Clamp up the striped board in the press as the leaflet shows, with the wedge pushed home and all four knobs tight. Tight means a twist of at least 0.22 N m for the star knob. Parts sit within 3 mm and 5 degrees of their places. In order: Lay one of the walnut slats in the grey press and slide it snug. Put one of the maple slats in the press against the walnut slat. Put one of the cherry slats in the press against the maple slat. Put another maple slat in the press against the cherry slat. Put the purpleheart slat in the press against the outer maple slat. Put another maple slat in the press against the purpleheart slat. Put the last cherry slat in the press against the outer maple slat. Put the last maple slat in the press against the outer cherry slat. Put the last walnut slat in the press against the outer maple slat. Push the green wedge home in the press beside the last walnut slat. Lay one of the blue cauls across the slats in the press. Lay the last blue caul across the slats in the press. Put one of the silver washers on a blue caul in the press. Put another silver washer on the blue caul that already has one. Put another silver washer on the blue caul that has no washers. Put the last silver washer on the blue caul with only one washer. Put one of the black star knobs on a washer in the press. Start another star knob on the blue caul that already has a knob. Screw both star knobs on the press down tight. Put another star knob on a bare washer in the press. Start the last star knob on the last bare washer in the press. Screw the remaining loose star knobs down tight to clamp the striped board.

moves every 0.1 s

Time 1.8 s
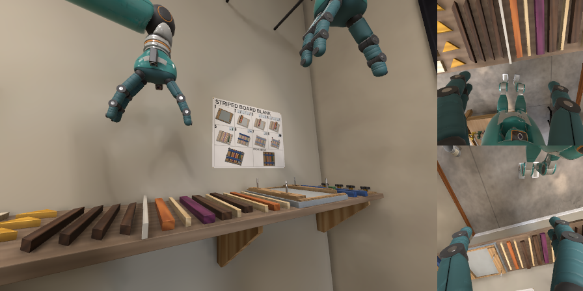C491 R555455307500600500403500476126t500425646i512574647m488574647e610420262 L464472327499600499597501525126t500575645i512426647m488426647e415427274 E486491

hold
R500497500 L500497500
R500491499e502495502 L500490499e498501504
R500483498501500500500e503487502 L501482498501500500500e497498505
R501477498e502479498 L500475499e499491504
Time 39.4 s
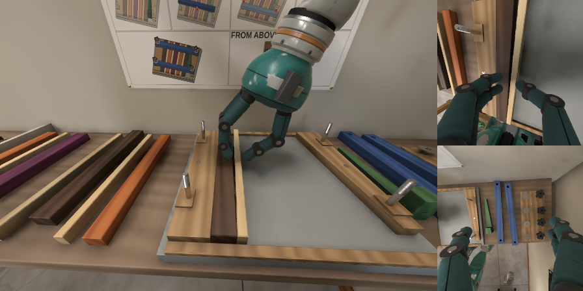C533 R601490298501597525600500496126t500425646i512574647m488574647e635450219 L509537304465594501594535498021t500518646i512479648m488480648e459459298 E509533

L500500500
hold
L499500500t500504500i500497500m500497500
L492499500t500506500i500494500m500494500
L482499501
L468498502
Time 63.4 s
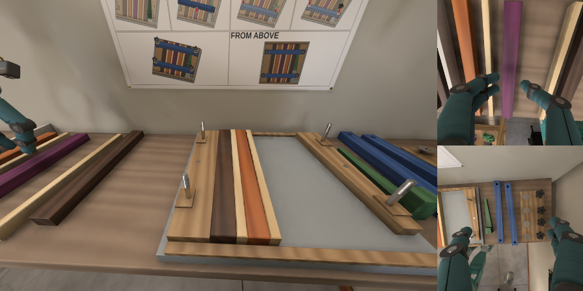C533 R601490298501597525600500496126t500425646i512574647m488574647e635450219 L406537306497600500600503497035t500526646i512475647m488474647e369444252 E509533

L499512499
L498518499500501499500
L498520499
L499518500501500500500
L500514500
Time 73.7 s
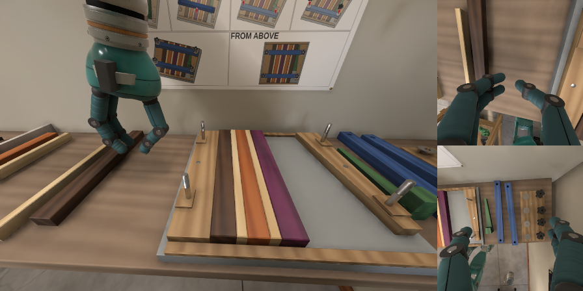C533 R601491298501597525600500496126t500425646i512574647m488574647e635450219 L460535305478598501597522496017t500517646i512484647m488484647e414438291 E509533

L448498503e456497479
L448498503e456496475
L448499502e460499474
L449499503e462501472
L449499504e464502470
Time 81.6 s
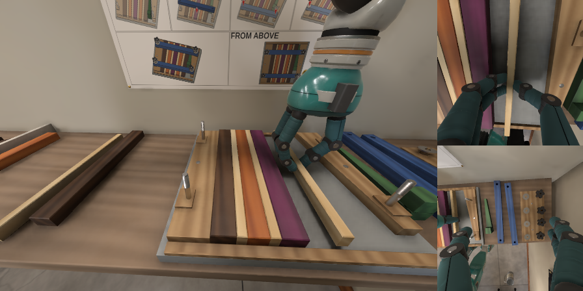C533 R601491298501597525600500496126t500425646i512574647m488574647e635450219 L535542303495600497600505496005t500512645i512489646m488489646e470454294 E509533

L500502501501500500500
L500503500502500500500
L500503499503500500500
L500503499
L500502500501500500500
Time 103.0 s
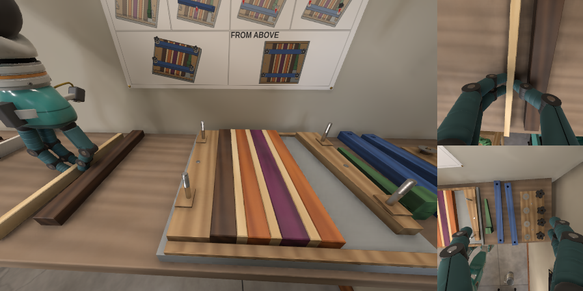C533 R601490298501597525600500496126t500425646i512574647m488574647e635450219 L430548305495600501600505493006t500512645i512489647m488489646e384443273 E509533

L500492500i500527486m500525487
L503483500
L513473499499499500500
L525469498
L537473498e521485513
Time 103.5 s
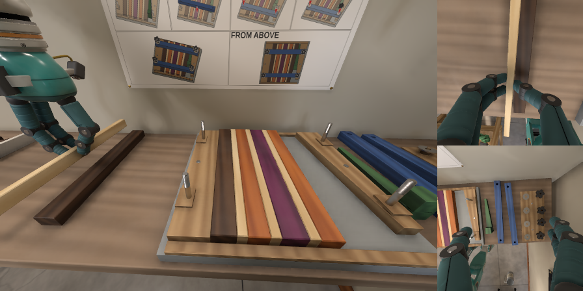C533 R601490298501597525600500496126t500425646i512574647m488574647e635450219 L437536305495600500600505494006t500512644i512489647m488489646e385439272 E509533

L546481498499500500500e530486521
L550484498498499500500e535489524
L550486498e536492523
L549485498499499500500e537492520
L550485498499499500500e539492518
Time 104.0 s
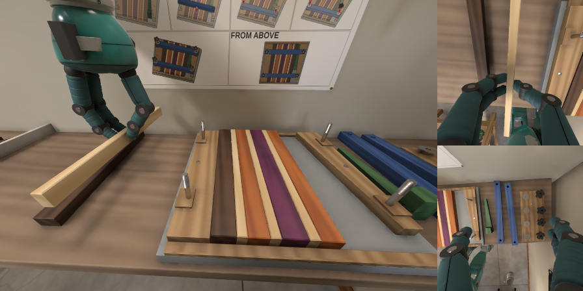C533 R601490298501597525600500495126t500425646i512574647m488574647e635450219 L464528304495600498600505495006t500511644i512489647m488489646e403433284 E509533

L550485497e540493516
L550486498499499499500e540494513
L550490498e542497512
L551493498499500499500e545499511
L551499497
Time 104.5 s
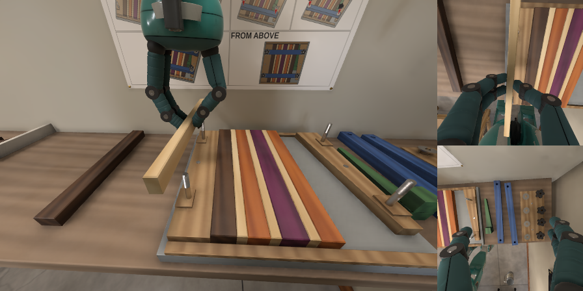C533 R601491298501597524600500496126t500425646i512574647m488574647e635450219 L491522303495600496600505496005t500511644i512489647m488489646e426430292 E509533

L551503498500500500500
L551508498
L550512497t500470482i500527485m500526486
L549513498
L549513498e547516497
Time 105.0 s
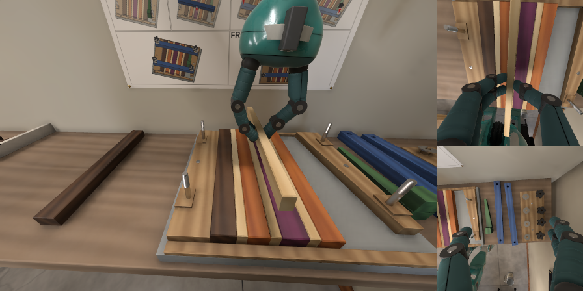C533 R601490298501597525600500495126t500425646i512574647m488574647e635450219 L519527303494600496600505496005t500511644i512489647m488489646e452437295 E509533

L550514498e547517494
L549514498
L547516497
L542516498
L527518499
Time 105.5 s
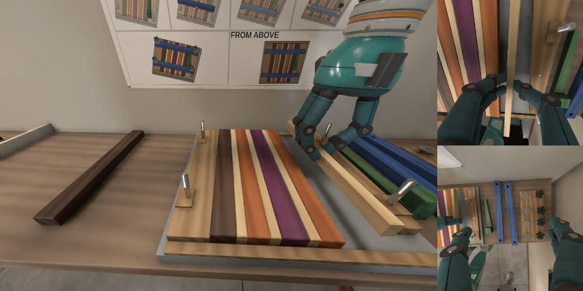C533 R601490298501597525600500495126t500425646i512574647m488574647e635450219 L543536301494600496600505496005t500511644i512489647m488489646e476449290 E509533

L512517500
L503511501
hold
hold
hold
hold
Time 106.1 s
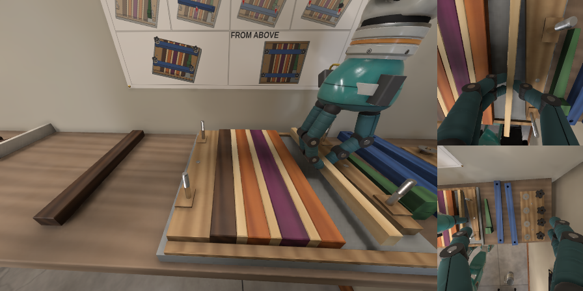C533 R601490298501597525600500496126t500425646i512574647m488574647e635450219 L545540302495600497600505496005t500511644i512489647m488489646e480453289 E509533

L498502500500499500500
L498505500501498500500
L498506500
L499505500
L500503502
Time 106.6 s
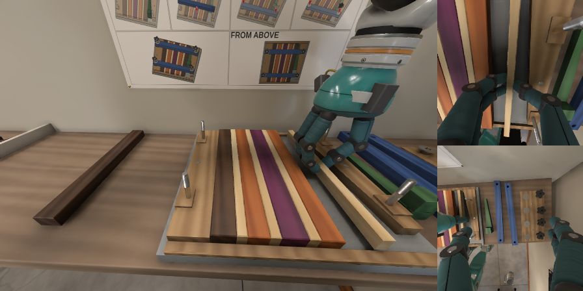C533 R601490298501597525600500496126t500425646i512574647m488574647e635450219 L544542302495600497600505497005t500511644i512489647m488489646e480454290 E509533

L501502503501500500500
L500502502
L500503500502500500500
L500503499502500499500
L500503499502500499500
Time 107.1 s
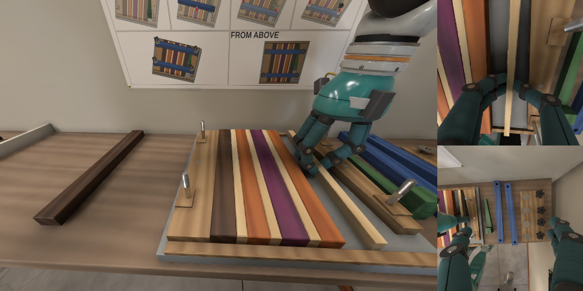C533 R601490298501597525600500496126t500425646i512574647m488574647e635450219 L544543302496600500600504498005t500511644i512489647m488489646e480454289 E509533

hold
L500501500
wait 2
Lt500484493i500515494m500514494
Lt500501500i500501500m500501500
Lt500501500i500499500m500499500
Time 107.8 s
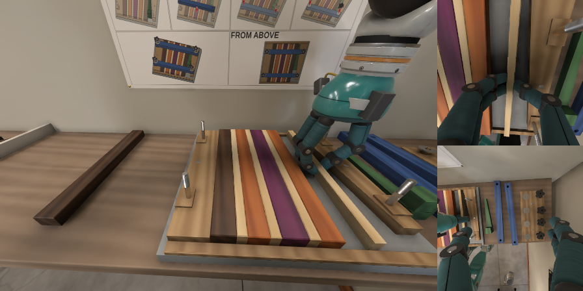C533 R601490298501597525600500496126t500425646i512574647m488574647e635450219 L544543302496600501600504498007t500513645i512489647m488489646e480454289 E509533

Lt500502500i500497500m500497500
Lt500502500i500497500m500497500
hold
Lt500501499
Li500497500m500498500
Lt500501500
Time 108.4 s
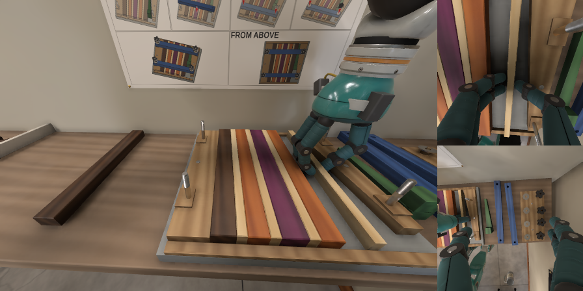C533 R601490298501597525600500496126t500425646i512574647m488574647e635450219 L544544302496600501600504498015t500516644i512484647m488485647e480454289 E509533

hold
L500500500500500502500t500501501
L501499500501500505500
L502499500501500509500
L502498500501500513500
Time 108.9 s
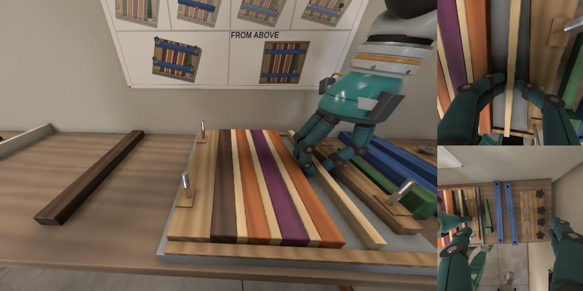C533 R601490298501597525600500495126t500425646i512574647m488574647e635450219 L544543303486599502599514498017t500517645i512483647m488484647e484455287 E509533

L502498500501500516500
L503497500501500516500
L497498499500500512500
L487499499500500507500
L480500501
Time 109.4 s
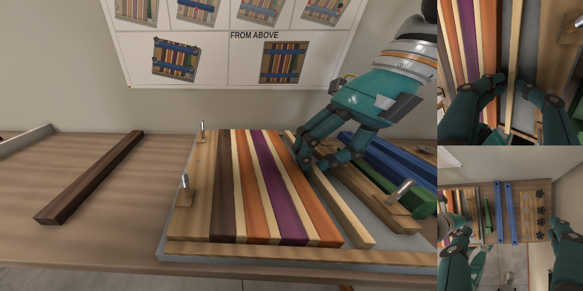C533 R601490298501597525600500496126t500425646i512574647m488574647e635450219 L541542302465594502594535498017t500517645i512484647m488484647e495461279 E509533

L480500502
L484501502i500497501m500497501
L489502501i500492503m500492503
L495501501i500489504m500489504
L501498500i500486505m500486505
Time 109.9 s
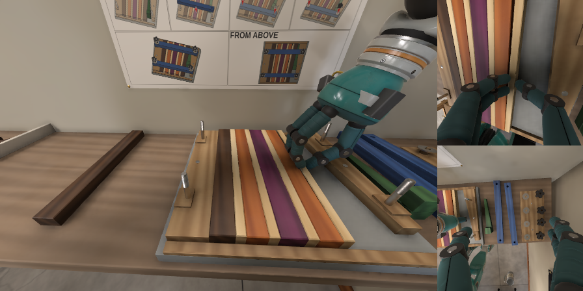C533 R601491298501597525600500496126t500425646i512574647m488574647e635450219 L537541303466594502594534498008t500517645i512493643m488492643e490457283 E509533

L503493500i500484505m500484506
L502487500i500492503m500492503
L502487500i500501500m500501500
L501494500i500504499m500504499
hold
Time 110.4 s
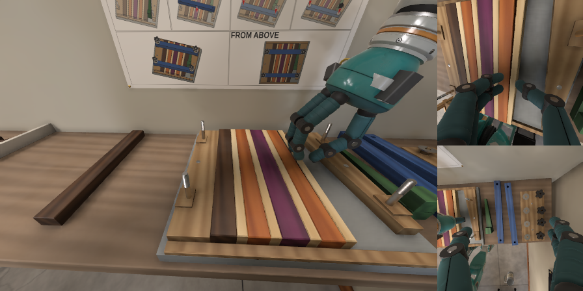C533 R601490298501597525600500496126t500425646i512574647m488574647e635450219 L538536303465594502594535498018t500517645i512482647m488482647e491455282 E509533

Li500502499m500502499
hold
L496500500t500508500i500493500m500493500
L488500500t500509500i500492500m500492500
L475499502m500493500
L460498503e468476517
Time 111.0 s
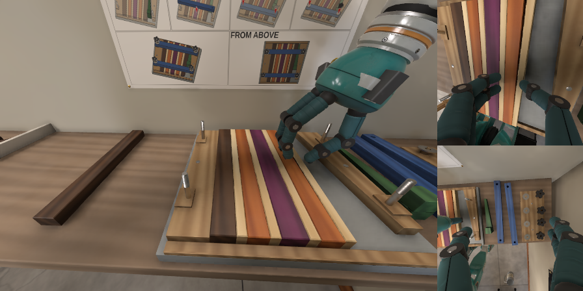C533 R601490298501597525600500496126t500425646i512574647m488574647e635450219 L532536303465594502594535498032t500525646i512476647m488476647e486452285 E509533

L451499502500500500500
L448498502i500499500
L447499502
L447498502
L448498502
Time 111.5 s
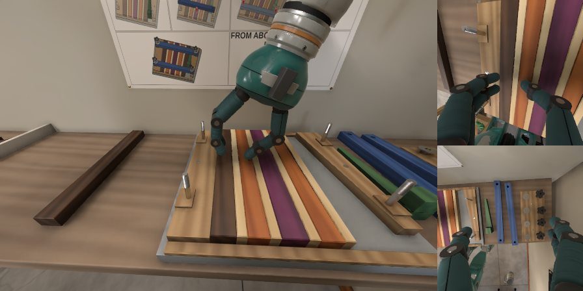C533 R601490298501597525600500496126t500425646i512574647m488574647e635450219 L505536304466594502594534498035t500526646i512475647m488475647e463439293 E509533

L448498503
L447499503
L447499502e459486499
L448498502
L448498502
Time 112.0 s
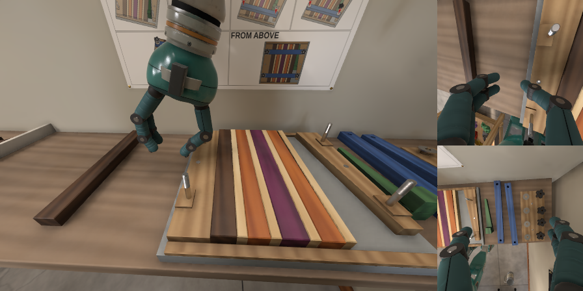C533 R601490298501597525600500496126t500425646i512574647m488574647e635450219 L476535304466594502594534498035t500526646i512475647m488475647e439432294 E509533

L447499503500500500500
L447499503
L450500503500500495500e449496485
L457503502499501489500e439500479
L466505501498502485500e434512476
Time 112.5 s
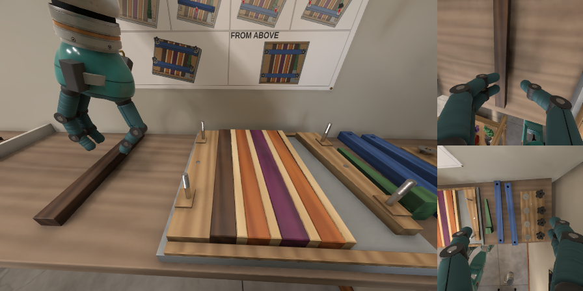C533 R601490298501597525600500496126t500425646i512574647m488574647e635450219 L449535305474597502597526497035t500526646i512475647m488475647e410430286 E509533

L474506501498502484500e440517474
L480505502499501485500
L488502502500500489500
L494503500500500494500
L498501500
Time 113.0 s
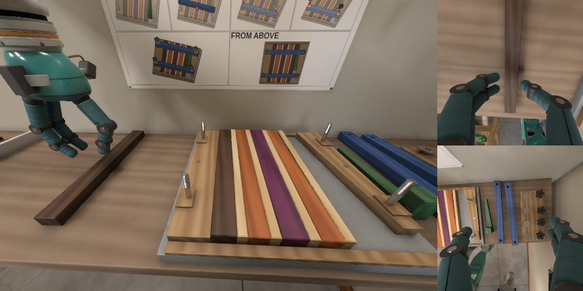C533 R601490298501597525600500496126t500425646i512574647m488574647e635450219 L441537306497600501600503495035t500526646i512475647m488475647e389436275 E509533

hold
hold
L500500500
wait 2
L501506500
L502512500499499500500
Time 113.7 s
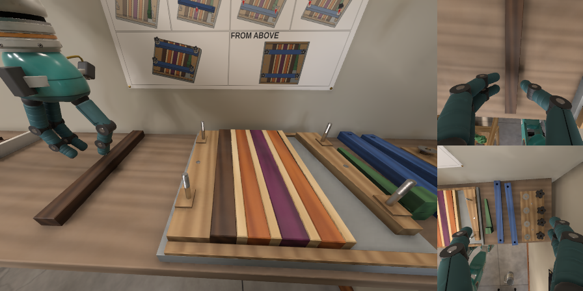C533 R601490298501597525600500496126t500425646i512574647m488574647e635450219 L441538306497600501600503495035t500526646i512475647m488475647e389437275 E509533

L502517500
L502519501500498500500
L501518501
L501513500
L500507500
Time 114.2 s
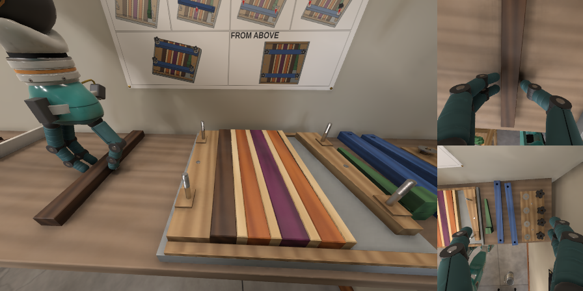C533 R601490298501597525600500496126t500425646i512574647m488574647e635450219 L442547306497600500600503497035t500526646i512475647m488475647e392441280 E509533

hold
L500500500
hold
Lt500496500i500505500m500505500
Lt500495500m500506500
Lt500495500i500506500m500506500
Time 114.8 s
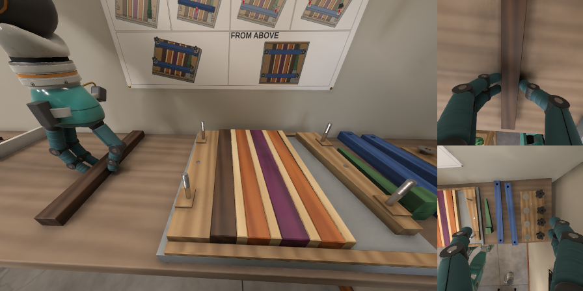C533 R601490298501597525600500496126t500425646i512574647m488574647e635450219 L442548306497600500600503497028t500523646i512478647m488478647e392441280 E509533

Lt500497499i500502499m500503499
Lt500488495i500509496m500510496
Lt500479491i500516494m500516494
L500499500t500477490i500518494m500518493
L500491500t500475489i500519493m500519492
L502482500i500520493m500520492
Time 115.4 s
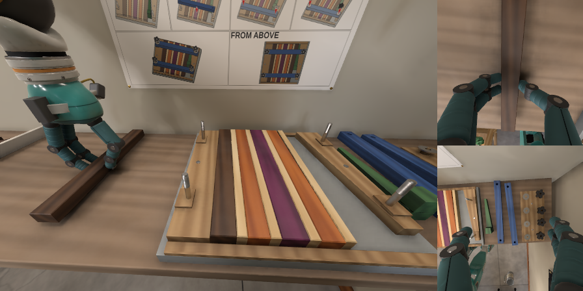C533 R601490298501597525600500496126t500425646i512574647m488574647e635450219 L442545306497600500600503497024t500521645i512480646m488480646e392441279 E509533

L512472499e503484496
L525466497500499500500i500519493e510481500
L537469496499498500500e521483508
L545475496499498500500e530485514
L548479495498498500500e535488516
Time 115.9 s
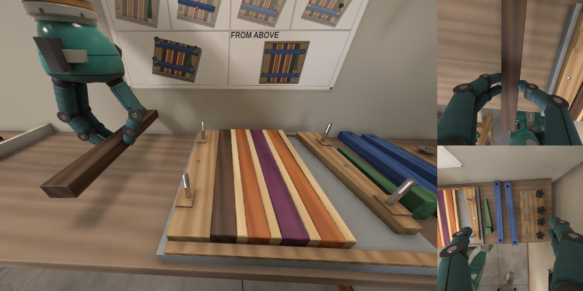C533 R601490298501597525600500495126t500425646i512574647m488574647e635450219 L459530304497600499600503500024t500521645i512480646m488480646e400432282 E509533

L548479496498498500500e536489514
L550480496499498499500e538489513
L550483495499498500500
L550488495
L551493495
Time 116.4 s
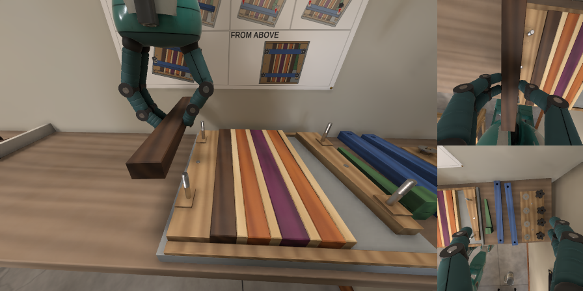C533 R601490298501597525600500495126t500425646i512574647m488574647e635450219 L486521302497600497600504503024t500521645i512480646m488480646e421427289 E509533

L552499494t500476489m500519493
L553502494e548503507
L552505494e549505504
L552507495501499499500e548509502
L551510495e547513501
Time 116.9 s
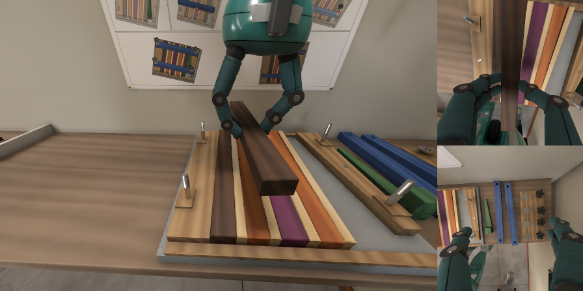C533 R601491298501597525600500495126t500425646i512574647m488574647e635450219 L514524300497600498600503504024t500521645i512480646m488480646e447431293 E509533

L550511495e546515498
L551511494e546518496
L551509495e545518492
L548514495e544522490
L543514496
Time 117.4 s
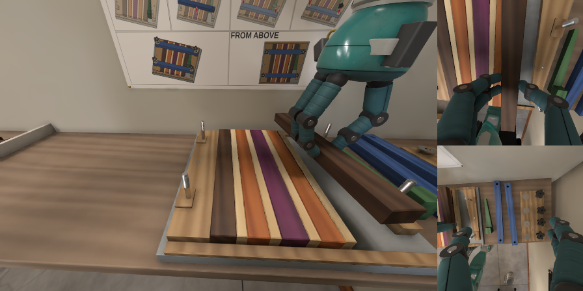C533 R601490298501597525600500495126t500425646i512574647m488574647e635450219 L539530297497600498600503504024t500521645i512480646m488480646e473441290 E509533

L528517497
L513517499
L503510501
L500503500
hold
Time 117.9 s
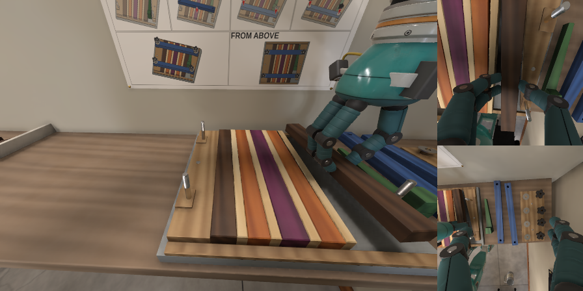C533 R601490298501597525600500496126t500425646i512574647m488574647e635450219 L547536297497600498600503504024t500521645i512480646m488480646e480448288 E509533

hold
hold
L499503501
L498506501
L499508501
L500508500
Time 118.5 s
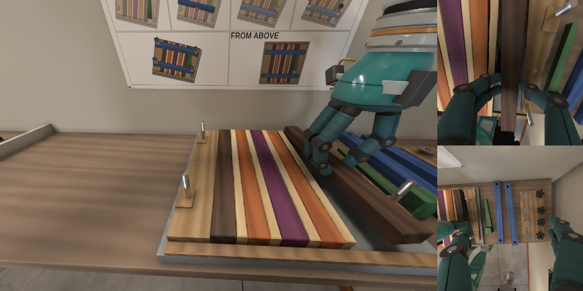C533 R601491298501597525600500496126t500425646i512574647m488574647e635450219 L546538297497600498600503504024t500521645i512480646m488480646e480449288 E509533

L500508500
L500506501
L500504503
L500502503
L500501502
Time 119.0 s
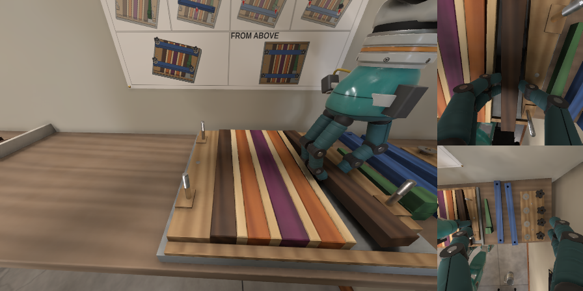C533 R601491298501597525600500496126t500425646i512574647m488574647e635450219 L546541298497600498600503504024t500521645i512480646m488480646e481451288 E509533

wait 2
L500500501t500488496i500510497m500510497
Lt500500501i500501500m500501500
Lt500502500i500499500m500499500
Lt500503500i500498500m500498500
Li500498499m500498499
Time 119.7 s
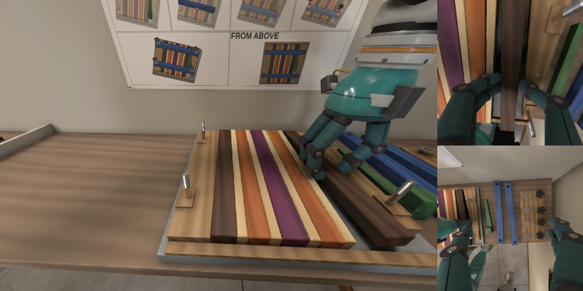C533 R601490298501597525600500496126t500425646i512574647m488574647e635450219 L546541298497600498600503504028t500522645i512478647m488478647e481451288 E509533

Lt500503500
hold
Lt500504500
hold
L501500500500501502500t500505501
L501500499500501503500
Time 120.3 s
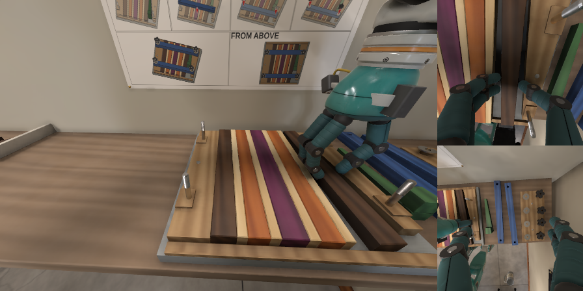C533 R601490298501597525600500496126t500425646i512574647m488574647e635450219 L546541298496600498600505503030t500523644i512476646m488476646e481451288 E509533

L500499499500500503500
L500500499500500503500t500505502
L500500500501500504500
L499500500501500504500t500505501
L498500500500500505500t500505501
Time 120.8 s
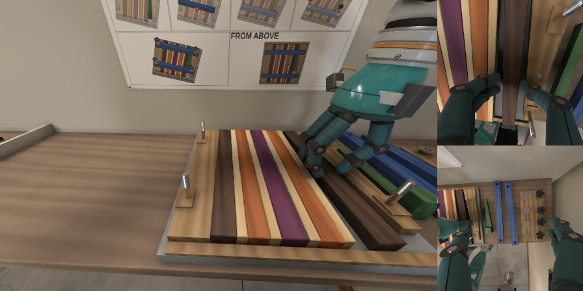C533 R601491298501597525600500496126t500425646i512574647m488574647e635450219 L545541298489599499599511503033t500526645i512476646m488476646e484452286 E509533

L497501500500500505500
L496501500500500505500t500503501
L495501501500500505500
L494501501500500505500t500501501
L494502500500500505500t500498500
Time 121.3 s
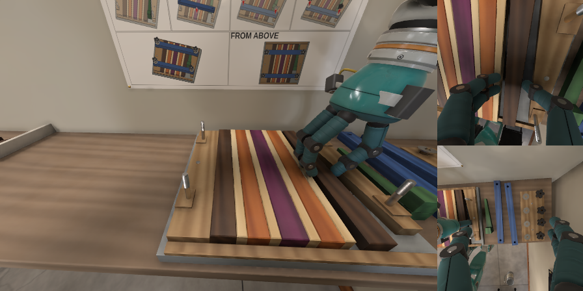C533 R601491298501597525600500496126t500425646i512574647m488574647e635450219 L543541298480598499598520503036t500529646i512476646m488476646e487453285 E509533

L494501501501500504500t500497500i500499501
L496501501501500503500t500497499m500500501
L498501500
Lt500498499
hold
L500497500t500498499
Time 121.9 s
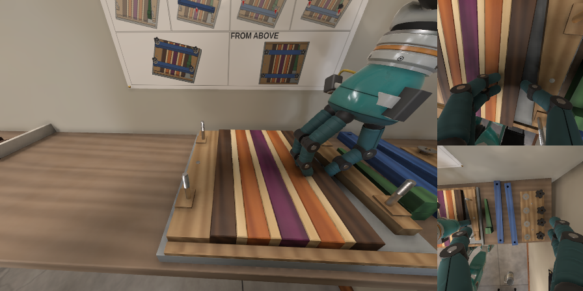C533 R601491298501597525600500496126t500425646i512574647m488574647e635450219 L541541298477597500597523503033t500526645i512476646m488477646e488454284 E509533

L502490500500500499500m500499500
L503482500t500497499
L502479499t500499500m500499500
L500483499t500501501i500499500m500499500
L500492500t500502501
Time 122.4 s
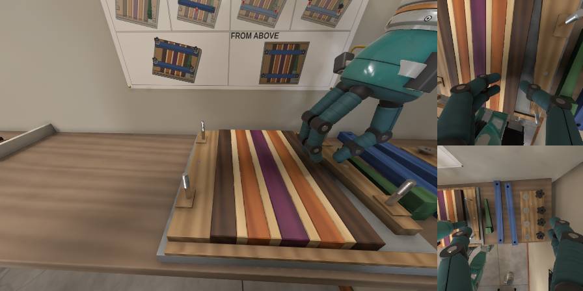C533 R601490298501597525600500496126t500425646i512574647m488574647e635450219 L542534298478597500597522503031t500524644i512476647m488476646e487449284 E509533

Lt500502501m500499500
hold
hold
E491500
E467500
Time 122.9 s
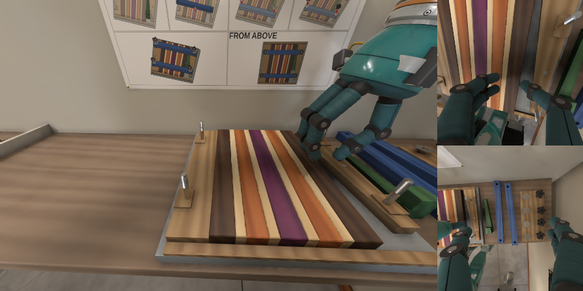C533 R600490300501597525600500497126t500425646i512574647m488574647e635450222 L541533299478597499597523505034t500526645i512475647m488475646e486449283 E508533

E435500
E408500
E399500
E412500
E443500
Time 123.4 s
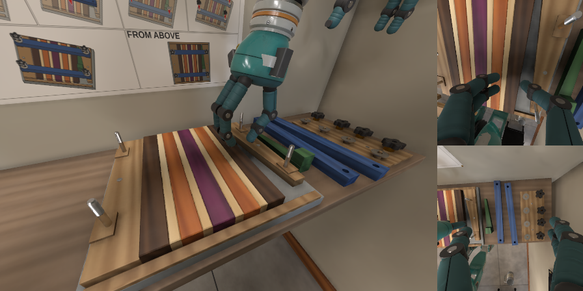C533 R559490335490597523591500541126t500425646i512574647m488574647e625450281 L507533309480597489585523547034t500526645i512475647m488475646e464449271 E482533

hold
hold
hold
hold
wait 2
R497506496498500499500t500504500i500496500m500496500 L492497497t500505500i500496500m500496500
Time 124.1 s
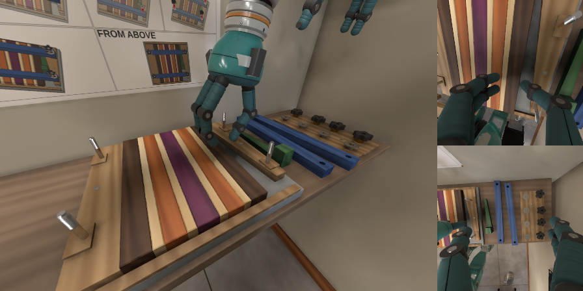C533 R553491339489597522588500547126t500425646i512574647m488574647e622450289 L502533309481597488582523552034t500526645i512475647m488475646e462449269 E478533

R492514491497499498500t500512500i500488500m500488500 L483493493i500495500m500495500
R486526483494498496500t500512500 L469489488500500499500
R482534478492497495500t500510499i500489499m500489499 L459486483e458472492
R479540475491497495500t500507500i500489500m500489500 L453486479500500499500
R479540474490497494500t500506500i500489500m500489500 L453488477501501498500
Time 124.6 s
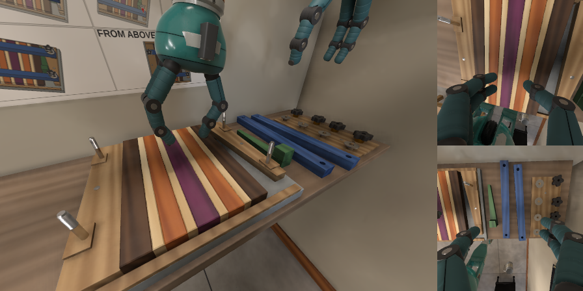C533 R545505329495599510586499550100t500440646i512557647m488557647e617457295 L485527302482598489583521552044t500531645i512470647m488470646e444437265 E478533

R479540474490497494500t500505500i500488500m500488500 L452492475501501498500
R479541474490497494500t500506500i500489500m500489500 L451495474501501497500
R482542477491498494500t500507500i500488500m500488500 L453496474501501497500
R485542481491498494500t500508500i500488500m500488500 L452496474502501497500e453487469
R491533490493498495500t500509500i500488500m500488500 L453496474502502496500e455489465
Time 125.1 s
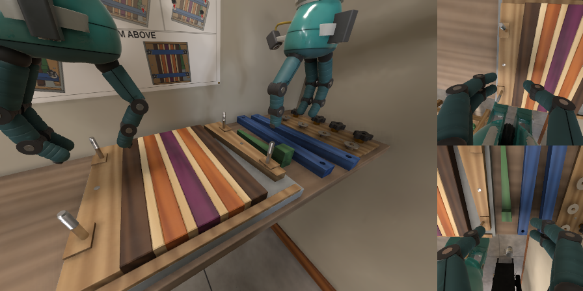C533 R536527316506600493584499554073t500450646i512540647m488540647e605470304 L459524288487599493585514551044t500531645i512470647m488470646e416428252 E478533

R496524496496498497500t500509500i500488500m500488500 L452496473502502496500e455492461
R499512499498499499500t500509500i500489500m500489500 L453498473501501497500
R500504500t500509500i500495500m500495500 L452497473501501497500
Rt500512500i500496500m500496500 L452496474502501497500
Rt500512500 L452497474502501497500
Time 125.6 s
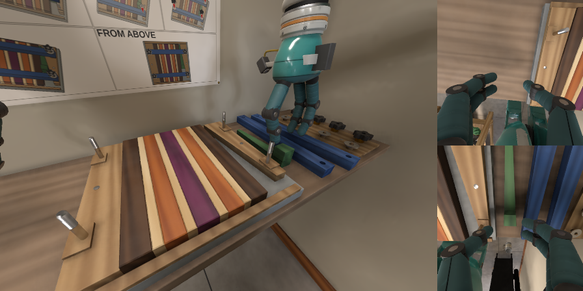C533 R535534315509599488583499556048t500462646i512527647m488527647e602474306 L436522274494600497587507549044t500531645i512470647m488470646e393426227 E478533

Rt500503499i500495499m500495499 L452497474502502497500e470506444
Rt500513496i500488497m500488497 L456497475501502497500e477507447
Rt500505499i500497499m500497499 L466498481501501497500e485508459
Rt500511498i500495499m500495499 L477499487
Rt500497502i500506502m500506502 L489499494
